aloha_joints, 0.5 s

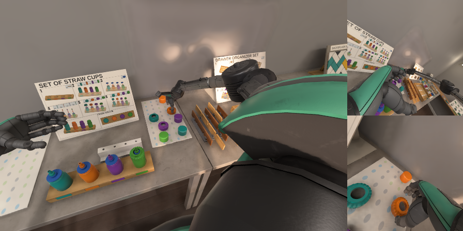R joints 74 57 -109 56 69 -27 49, 565 -526 47, 0 0 -100, 89 -45 0, 67, tips 15 8 125, 21 89 126, 4 90 125, -13 90 122, -27 88 109. L joints 50 41 -53 90 138 -53 9, 448 -3 344, -59 -80 -11, -80 59 2, 82, tips 15 2 124, 21 -95 125, 4 -95 125, -12 -95 122, -27 -94 108. Torso joints 389. Base. Head -44 42. Camera 66 -58 613, 52 -52 -68, -70 -72 1
[0.874, 0.717, -0.933, 1.571, 2.415, -0.926, 0.161, 0.85, 0.015, 0.002, 0.124, 0.021, -0.095, 0.125, 0.004, -0.095, 0.125, -0.012, -0.095, 0.122, -0.027, -0.094, 0.108, 1.294, 0.997, -1.896, 0.984, 1.202, -0.475, 0.859, 0.70, 0.015, 0.008, 0.125, 0.021, 0.089, 0.126, 0.004, 0.090, 0.125, -0.013, 0.090, 0.122, -0.027, 0.088, 0.109, 0.389, 0.000, 0.000, 0.000, -0.773, 0.741]

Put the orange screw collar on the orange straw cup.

[0.874, 0.717, -0.933, 1.571, 2.416, -0.926, 0.161, 0.85, 0.015, 0.002, 0.124, 0.021, -0.095, 0.125, 0.004, -0.095, 0.125, -0.012, -0.095, 0.122, -0.027, -0.097, 0.106, 1.226, 0.937, -1.886, 0.887, 1.232, -0.420, 0.839, 0.72, 0.015, 0.005, 0.125, 0.021, 0.089, 0.125, 0.004, 0.089, 0.125, -0.013, 0.090, 0.122, -0.028, 0.091, 0.108, 0.389, 0.000, 0.000, 0.000, -0.771, 0.741]
